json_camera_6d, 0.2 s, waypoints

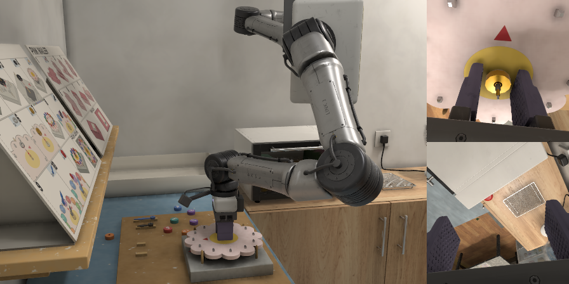R 451 -355 1863, 1 98 21, 27 -21 94, 94. L 27 228 1083, 1 98 22, -8 -21 97, 33. Base. Camera 542, -1 -98 -21
{"right": {"position": [0.451, -0.355, 1.863], "rotation": [-0.964, -0.048, 0.262, 0.266, -0.208, 0.941], "gripper": 0.094}, "left": {"position": [0.027, 0.228, 1.083], "rotation": [-0.996, 0.026, -0.080, -0.084, -0.215, 0.973], "gripper": 0.033}, "base": [0.000, 0.000, 0.000]}

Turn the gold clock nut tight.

{"right": {"position": [0.451, -0.355, 1.863], "rotation": [-0.964, -0.048, 0.262, 0.266, -0.208, 0.941], "gripper": 0.094}, "left": {"position": [0.027, 0.229, 1.083], "rotation": [-0.854, 0.118, -0.506, -0.520, -0.180, 0.835], "gripper": 0.015}, "base": [0.000, 0.000, 0.000]}
